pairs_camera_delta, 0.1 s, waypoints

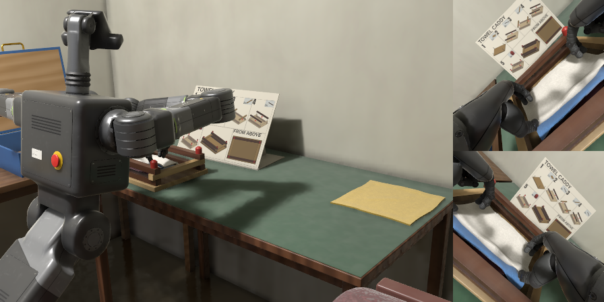R -246 19 1693, 8 93 36, 55 -34 76, 39, tips 15 20 125, 24 74 125, 7 74 126, -10 41 66, -21 39 59. L -377 -13 1825, 10 94 34, -80 28 -53, 39, tips 15 -20 124, 24 -74 125, 7 -74 125, -10 -40 66, -22 -39 60. Base. Camera 1349, -3 -96 -29

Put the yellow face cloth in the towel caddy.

R: position x=+2 y=-11 z=-1 rotation rx=+1.2 ry=+0.2 rz=-0.7 grip=+6 thumb thumb_x=+0 thumb_y=-2 thumb_z=+0 index index_x=+0 index_y=+2 index_z=+0 middle middle_x=+0 middle_y=+2 middle_z=+0 ring ring_x=+0 ring_y=+0 ring_z=+0 little little_x=+1 little_y=+0 little_z=+0 | L: position x=-1 y=-12 z=-4 rotation rx=+0.1 ry=+0.2 rz=-0.4 grip=+6 thumb thumb_x=+0 thumb_y=+3 thumb_z=+0 index index_x=+0 index_y=-2 index_z=+0 middle middle_x=+0 middle_y=-3 middle_z=+0 ring ring_x=+0 ring_y=+0 ring_z=-1 little little_x=+0 little_y=+0 little_z=+0 | base forward=+0 left=+1 turn_left=+0.0
